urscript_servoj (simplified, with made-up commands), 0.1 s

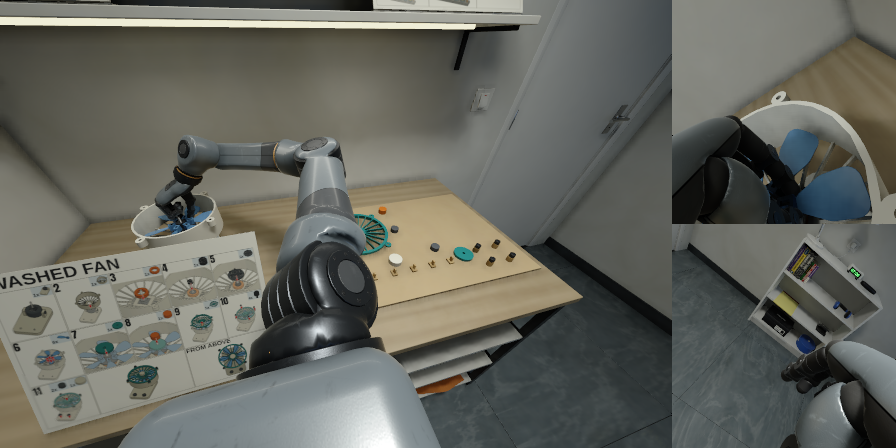R joints -67 102 85 144 84 -67 57, 435 -267 267, 0 0 -100, 100 1 0, 96, tips 17 -13 122, 29 106 123, 6 107 125, -18 107 121. L joints 55 86 141 69 -130 -55 61, -244 715 140, -1 5 -100, 99 15 -1, 1, tips 17 -34 123, 24 -58 125, 6 -44 66, -13 -42 58. Torso joints 587. Base. Head 76 40. Camera 71 83 552, 19 75 -64, 97 -24 0
right: servoj([-1.1717, 1.7724, 1.4785, 2.5090, 1.4634, -1.1621, 0.9951])
right: rq_move(0)
right: set_thumb([0.017, -0.013, 0.122])
right: set_index([0.029, 0.106, 0.123])
right: set_middle([0.006, 0.107, 0.125])
right: set_ring([-0.018, 0.107, 0.121])
left: servoj([0.9594, 1.5069, 2.4592, 1.2015, -2.2698, -0.9679, 1.0733])
left: rq_move(253)
left: set_thumb([0.017, -0.034, 0.123])
left: set_index([0.024, -0.058, 0.125])
left: set_middle([0.006, -0.044, 0.066])
left: set_ring([-0.013, -0.042, 0.058])
set_torso([0.587])
set_base([0.000, 0.000, 0.0000])
set_head([1.3271, 0.6905])

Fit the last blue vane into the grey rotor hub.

right: set_index([0.029, 0.106, 0.124])
left: rq_move(247)
left: set_thumb([0.017, -0.032, 0.123])
left: set_index([0.024, -0.060, 0.125])
set_base([0.000, 0.000, 0.0001])
